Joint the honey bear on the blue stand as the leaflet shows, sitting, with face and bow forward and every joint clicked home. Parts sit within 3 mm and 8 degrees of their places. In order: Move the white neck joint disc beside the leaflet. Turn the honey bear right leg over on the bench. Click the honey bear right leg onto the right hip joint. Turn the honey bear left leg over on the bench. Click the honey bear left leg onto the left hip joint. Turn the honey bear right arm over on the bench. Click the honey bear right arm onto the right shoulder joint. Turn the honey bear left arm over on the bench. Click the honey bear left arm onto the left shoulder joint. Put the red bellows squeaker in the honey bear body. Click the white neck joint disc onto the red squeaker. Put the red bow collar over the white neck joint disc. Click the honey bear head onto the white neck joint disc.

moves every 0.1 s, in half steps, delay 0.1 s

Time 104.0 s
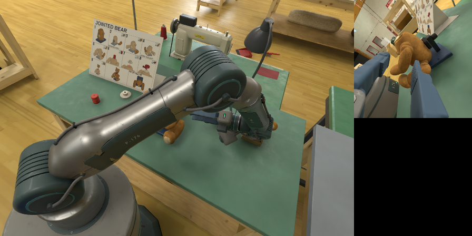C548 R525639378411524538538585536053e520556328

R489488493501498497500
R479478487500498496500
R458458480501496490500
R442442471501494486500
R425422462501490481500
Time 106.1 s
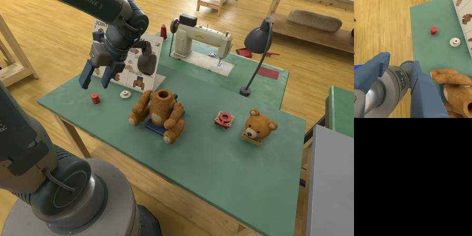C548 R440605377455589505572533561053e438501298

R423562586503486473500
R435570588502488476500
R444578590503490477500
R454584592502490480500
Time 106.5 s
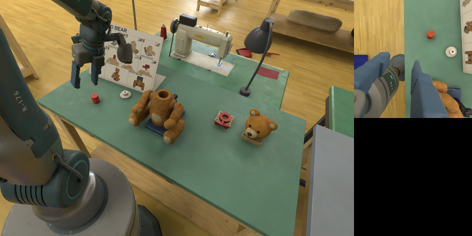C548 R425617394474597501570518569053e437502314

R458588591502490480500
R461590592502490480500
R462588591502492480500
R465580583502492483500
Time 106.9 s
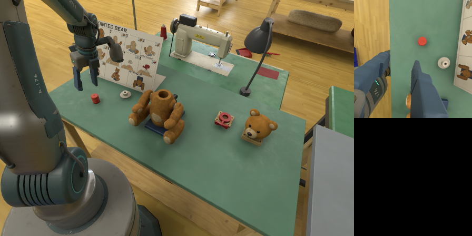C548 R416635412488599499567508574053e432511339

R471568570504494486500
R481546548504496491500
R490526527
R495510512502498499500
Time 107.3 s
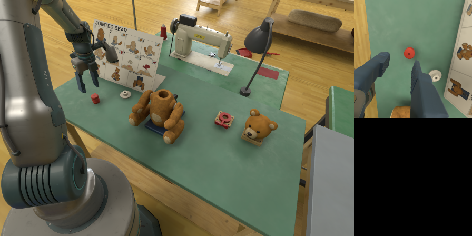C548 R410649426499600500564501577053e425522355

R499504505502498499500
R499502503
R501502502
hold
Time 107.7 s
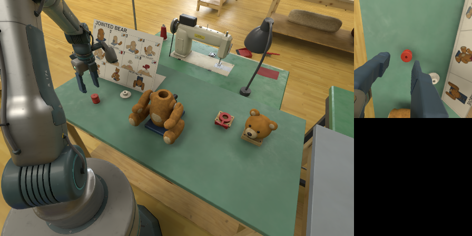C548 R410651428500600500563500578053e424523357

R502498499
hold
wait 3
R505498497
hold
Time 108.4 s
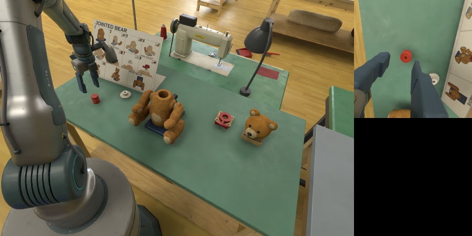C548 R410651429500600500563500578053e424524358

hold
hold
R501508497
R502522496499500498500
R502544496
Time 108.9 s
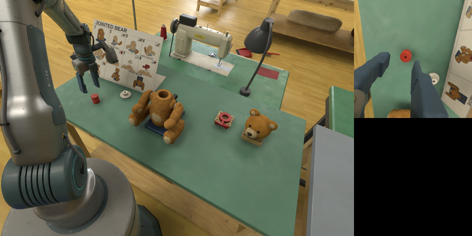C548 R410652428500600500563500578053e424524358

R501556497
R499556494
R499542494500500500497
R499524494
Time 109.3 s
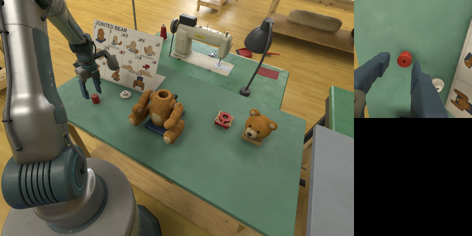C548 R410662428501600499563500578053e423529363

R500512496
R501502497
hold
hold
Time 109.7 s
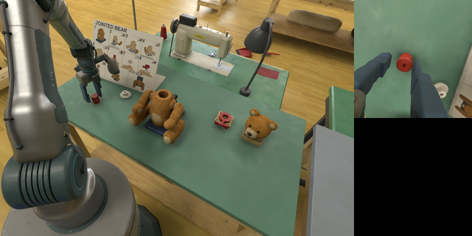C548 R410666428501600499563500577050e422531365

R501498497502500499460
R501498497502500499460
R501496497500500500464
hold
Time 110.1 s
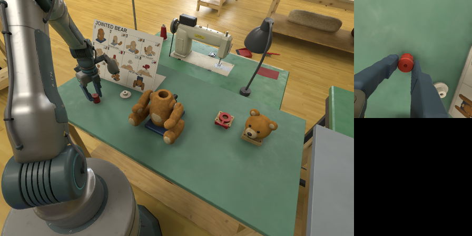C548 R410666427501600500563499578034e422530365

hold
hold
R501492497
R503482498
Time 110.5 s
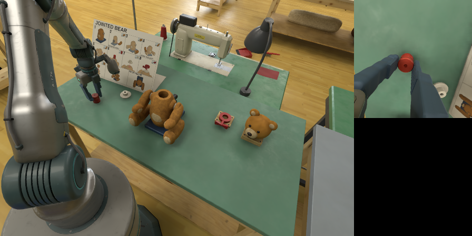C548 R410666427501600499563500577034e422530365

R509460495501496502500
R517442493501492502500
R533420485500484500500
R548406479499478498500
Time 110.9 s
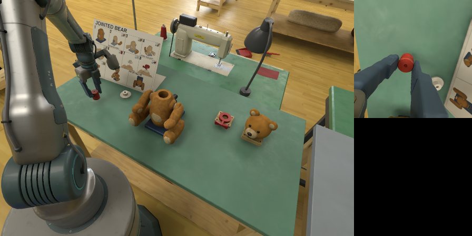C548 R412658427500600500560500580034e423527361

R565398472500470500500
R578398467500464500500
R590404464499458498500
R595410464499454498500
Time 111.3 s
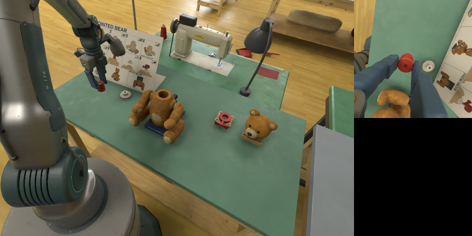C548 R425638422500600501541499591034e431516348

R600418461497452499500
R603424459497450499500
R608432456499448498500
R610438455499446498500
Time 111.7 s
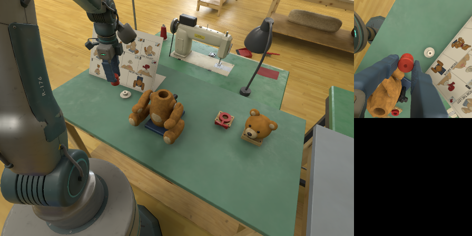C548 R445622414499600500508500600034e438509334

R614448453499444498500
R616458454499444498500
R620474452499442498500
R621486453499442498500
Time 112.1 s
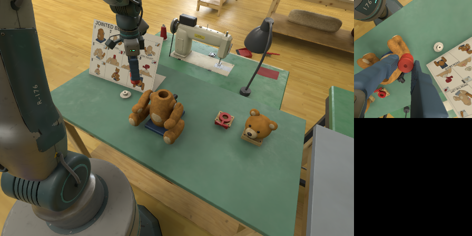C548 R467613405499600501470499595034e444505324

R609502458498448497500
R592510463498456497500
R561512474499470498500
R535508484499482498500
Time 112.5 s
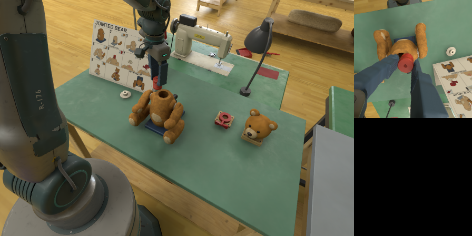C548 R488613398499600500440500580034e449505322

R514504492499492498500
R507502496501496497500
R502500496502498499500
R502500496
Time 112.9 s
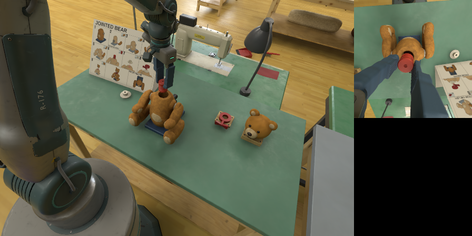C548 R491614397500600500435500576034e451506322

hold
hold
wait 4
R495496499
hold
